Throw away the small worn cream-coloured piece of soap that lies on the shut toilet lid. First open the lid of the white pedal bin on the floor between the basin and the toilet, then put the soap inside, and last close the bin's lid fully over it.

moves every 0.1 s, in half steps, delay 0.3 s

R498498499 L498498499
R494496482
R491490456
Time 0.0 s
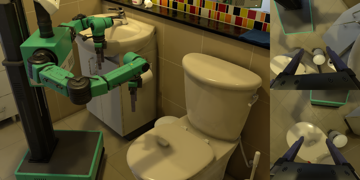C531 R490699546500600500507500600080e439644495 L442688633500600500507500600080e407643694

R485484430
R483482413
R483482415
R485486430
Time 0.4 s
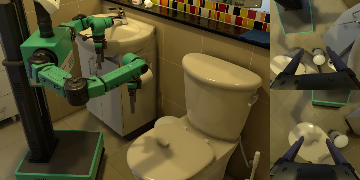C531 R488698537500600500507500600080e435644489 L442687633500600500507500600080e407643694

R491490456
hold
R499498498
hold
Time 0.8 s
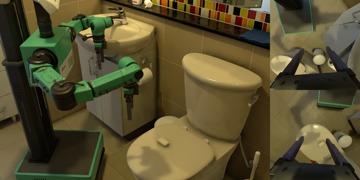C531 R486695523500600500507500600080e427642482 L442687633500600500507500600080e407643694

hold
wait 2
R498498499
hold
hold
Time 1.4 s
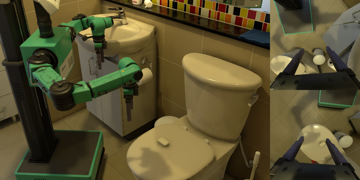C531 R486695522500600500507500600080e427642482 L442687633500600500507500600080e407643694

hold
R498496499
R498490499e500490500 L498492499e500490500
R498480499e500480500 L498482499e500482500
R498474499e500474500 L498472501e500472500
R498468501e502470501 L498466501e500466500
R499458502e502464501 L500458500e502458501
R500450500e502458501 L500450500e502452501
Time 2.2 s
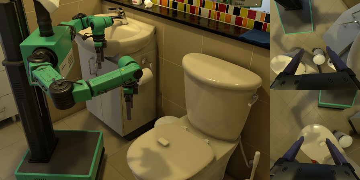C531 R486692522500600500507500600080e427639482 L442685633500600500507500600080e407640694

R498450499e502456501 L498450499e502452501
R498458499e500462500 L498460499e500458500
R498460499e500460500 L498460501e498458499
R498454499e500456500 L498456501e498454499
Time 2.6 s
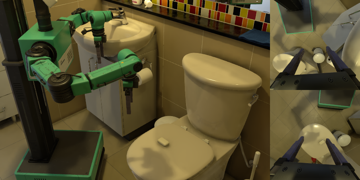C531 R486683522500600500507500600080e427630482 L442675633500600500507500600080e408630694

R498450499e502454501 L498452499e500452500
R498452501e502454501 L498452499e502450499
R499458502e502456501 L498456499e500456500
R500458500e500458500 L498458499e500458500
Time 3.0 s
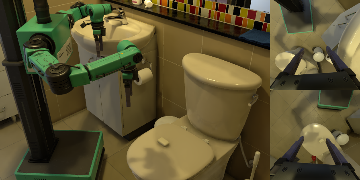C531 R486673522500600500507500600080e427621482 L442666633500600500507500600080e407621694

R498454499e500456500 L498456501e498456501
R498456499e500458500 L498456501e500456500
R498458499e500462500 L498460499e502458501
R498460499e500464500 L500460500e502458501
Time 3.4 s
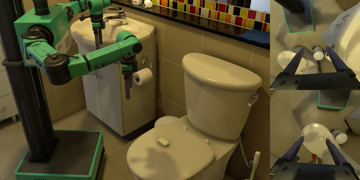C531 R486664522500600500507500600080e427611482 L442657633500600500507500600080e407612694

R498464499e500466500 L498464499e500462500
R498460499e502462501 L498460501e498458499
R498458501e502458501 L498458501e498456499
R498456501e502456501 L498456499e500456500
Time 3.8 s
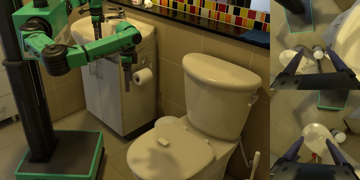C531 R486655522500600500507500600080e427603482 L443648633500600500507500600080e408603694

R498456499e502456501 L498456499e502456499
R498456499e502456501 L498456499e500456500
R498456499e500458500 L498456501e500456500
R498460499e502460501 L498460501e498458499
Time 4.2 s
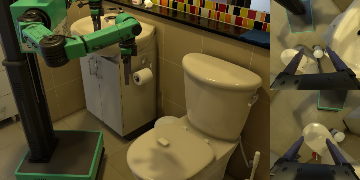C531 R486647522500600500507500600080e427594482 L442639633500600500507500600080e408594694

R498456499e502458501 L498458499e500456500
R498454499e502456501 L498454499e502454499
R498456499e502458501 L498456499e500454500
R498456499e502458501 L498456501e498454499
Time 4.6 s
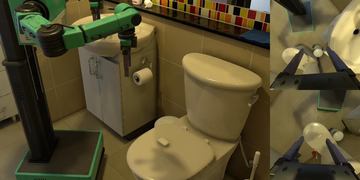C531 R486638522500600500507500600080e427585482 L442630633500600500507500600080e407585694

R498454501e502454501 L498456501e498452499
R498458501e502454501 L498458499e500456500
R498464499e500458500 L498464499e500462500
R498474499e500468500 L498472499e500470500
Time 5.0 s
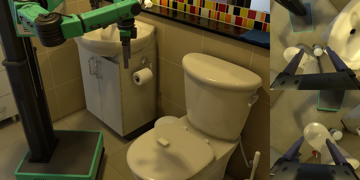C531 R486628522500600500507500600080e427575482 L443621633500600500507500600080e407576694

R498482499e500482500 L496482501e498480501
R498490499 Le498490501
hold
hold
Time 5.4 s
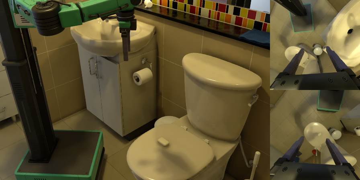C531 R486622522500600500507500600080e426568482 L442614633500600500507500600080e407570694

hold
L501498498498498499500
L505498489492490500500
L515500473481478503500
L528502458467466506500e501524496
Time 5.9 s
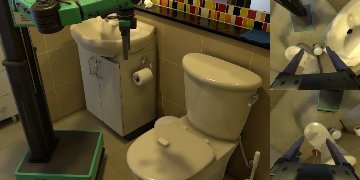C531 R486621522500600500507500600080e426568482 L442614633500600500507500600080e407570694

L544502443457450507500e499538496
L559498431445436513500e501550490
L577494425437422521500e501556488
L598490424428410531500e503564482
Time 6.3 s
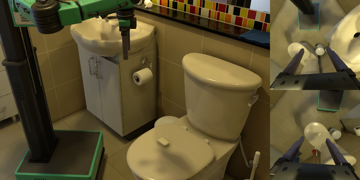C531 R486621522500600500507500600080e426568482 L447614626499598482487517598080e407574693

L620490430421400539500e504568476
L641496442418394551500e508574469
L656510456415388565500e514578460
L665534471412386576500e518576453
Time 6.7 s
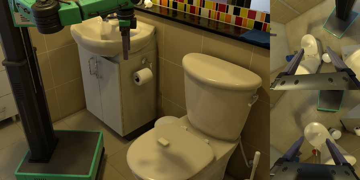C531 R486621522500600500507500600080e426568482 L466613611506579440432547556080e408586690

R498498499 L664566483412388584500e521574443
L651604490417390590500e525568434
L630640493422392591500e529562429
L604666490429396589500e532556424
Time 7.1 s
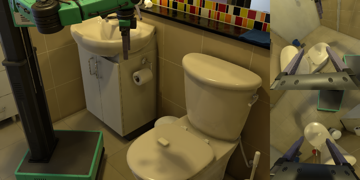C531 R486621522500600500507500600080e426568482 L499618603536543417407507463080e413602680

L572680486437400583500
L543682484448402573500
L519668490459406562500
L502644499471412546500e542510420
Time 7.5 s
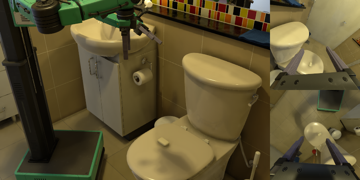C531 R486621522500600500507500600080e426568482 L525649601569536437475431433080e419614664

L496612509480418530500e543502422
L497574520486424513500e537498423
L500540525490432499500e528496423
L503506528494440490500e523494429
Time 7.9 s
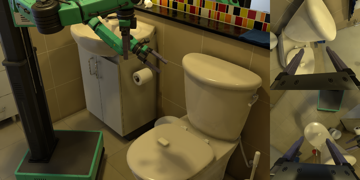C531 R486621522500600500507500600080e426568482 L529680598580552469538417458080e425618650

L507480527496450482500e518492439
L510466523496460476500e514492446
L511460521496468476500e510492453
L508460517497476479500e507492465
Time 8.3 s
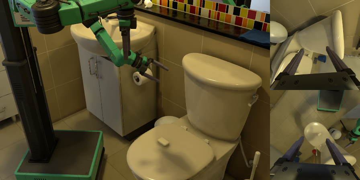C531 R486621522500600500507500600080e426568482 L530689604586551510551415492080e432616633

L505468512500484485500
L502482507500492492500
hold
L498496501
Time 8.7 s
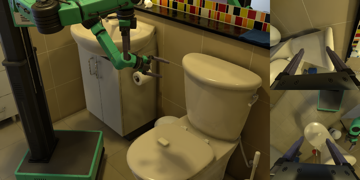C531 R486621522500600500507500600080e426568482 L533681608589536528537407504080e434615626

hold
hold
hold
hold
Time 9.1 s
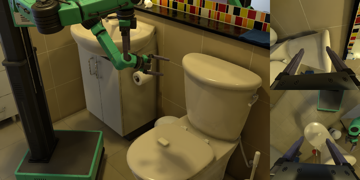C531 R486621522500600500507500600080e426568482 L533680608589534529535406504080e434615625

L495496503
hold
L497496503
hold
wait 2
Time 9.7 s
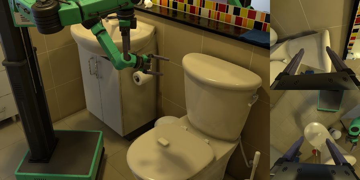C531 R486621522500600500507500600080e426568482 L533680608589534529535406504080e434615626

R498502501 L498500501
R498508501e502512501 L498508501e502510499
R498518501e502522501 L498518501e502520501
R499528502e501532502 L499528502e502532501
R499536502e501538502 L499534502e501538498
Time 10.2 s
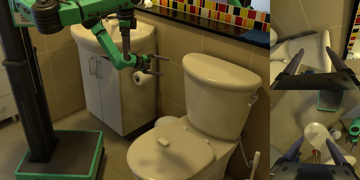C531 R486622522500600500507500600080e426569482 L532681608589534529535406504080e434616626

R498544501e502544501 L498544501e499540489
R498550501e502546501 L498552501e496540474
R498548501e502546501 L498548501e497540479
R498544501e502542501 L498542499e500540492
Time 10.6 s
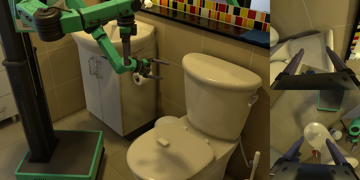C531 R486630522500600500507500600080e426577482 L533689608589534529535406504080e434623626

R498540501e502542501 L498538501e502540499
R498536501e502542501 L498536501e501540502
R498538501e502542501 L498538501e500540500
R499540502e502542501 L498540501e500542494
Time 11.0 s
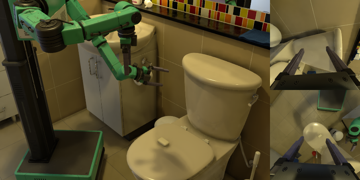C531 R486640522500600500507500600080e426586482 L533699608589534529535406504080e433632623

R499540502e501542502 L499538502e501542498
R498540501e502542501 L498540501e501542498
R498538501e502542501 L498538501e500542500
R498540501e502542501 L498540501e499542496
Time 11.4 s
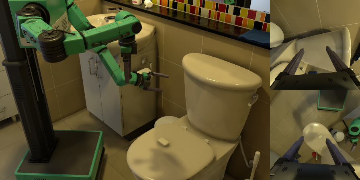C531 R486649522500600500507500600080e426595482 L533708608589534529535406504080e433641623

R498538501e502542501 L499538502e502542501
R498540501e502544501 L498538501e501542502
R499540502e502544501 L498540501e501540498
R499540502e501542502 L498540501e500540494
